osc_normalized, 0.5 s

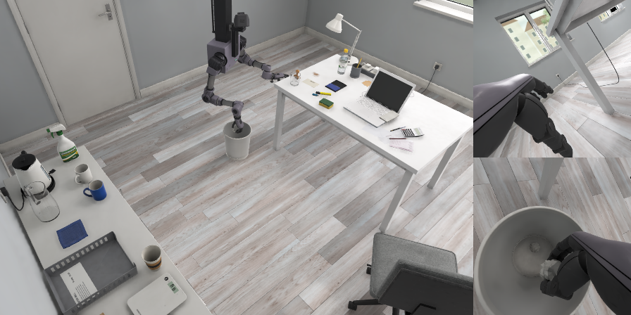R 253 -290 305, -53 -8 -84, 84 8 -54, 37, tips 15 20 124, 22 69 125, 5 73 125, -13 72 122, -32 66 109. L 431 443 420, 44 34 -83, -60 -57 -55, 96, tips 15 12 123, 26 -105 124, 5 -106 125, -16 -106 122, -40 -102 103. Base. Camera 1375 -2522 2336, -32 65 -69, 90 44 0

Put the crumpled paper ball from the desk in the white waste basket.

[-0.082, -0.048, -0.671, -0.004, 0.016, 0.041, 0.57, -0.001, 0.032, -0.006, 0.000, -0.024, -0.002, 0.000, -0.019, -0.006, 0.000, -0.010, 0.003, 0.000, 0.000, 0.000, 0.000, 0.000, 0.000, 0.000, 0.000, 0.000, -1.00, 0.000, 0.000, 0.000, 0.000, 0.000, 0.000, 0.000, 0.000, 0.000, 0.000, 0.000, 0.000, 0.000, 0.000, 0.000, 0.000, 0.000, 0.000]
